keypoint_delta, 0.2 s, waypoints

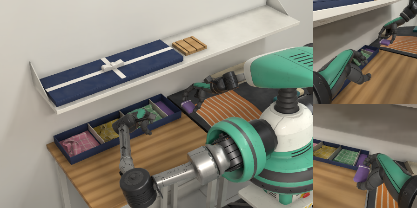R 145 1221 1619, -47 86 -18, -48 -8 87, 65, tips 15 6 124, 24 85 125, 6 87 125, -10 42 57, -22 41 52. L -28 1204 1444, 40 88 26, 3 27 -96, 35, tips 15 -22 124, 24 -72 125, 6 -72 125, -10 -40 66, -21 -39 59. Base. Camera 2119, 0 60 80, 100 0 0

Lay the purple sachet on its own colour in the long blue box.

R435532568485499518495493490t500507500i500498500m500495500r500498501l500500500 L501500499500499506500501497t500500500i500500500m500500500r500500499l501500500 B500499500
